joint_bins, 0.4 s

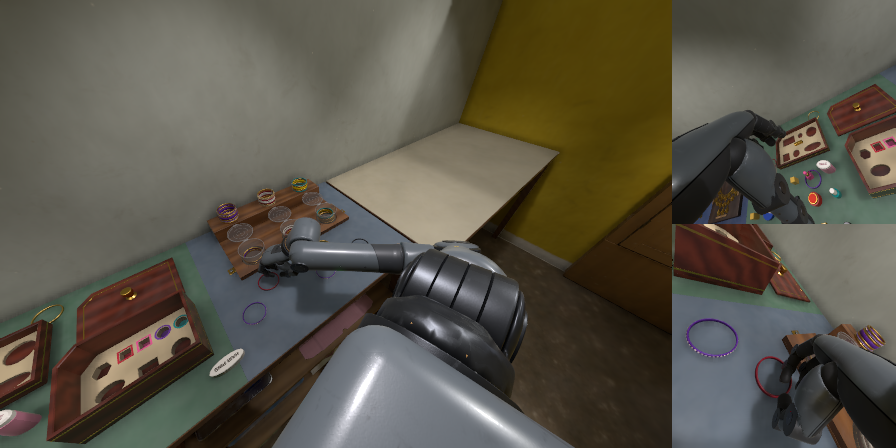R joints -8 55 -17 121 41 -52 12, 488 -289 25, 1 0 -100, 92 39 1, 4, tips 17 31 107, 25 61 109, 6 44 75, -13 40 67. L joints 104 100 -86 108 -86 66 -148, 537 274 383, 0 0 -100, -100 0 0, 96, tips 17 13 122, 29 -106 123, 6 -107 125, -18 -107 121. Torso joints 656. Base. Head -54 43. Camera 99 -67 630, 43 -59 -68, -81 -59 0

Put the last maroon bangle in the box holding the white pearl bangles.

128 126 125 124 125 131 127 12 128 128 128 128 128 128 128 128 128 128 128 128 128 128 128 128 128 128 128 255 128 128 128 128 128 128 128 128 128 128 128 128 128 128 128 128 128 128
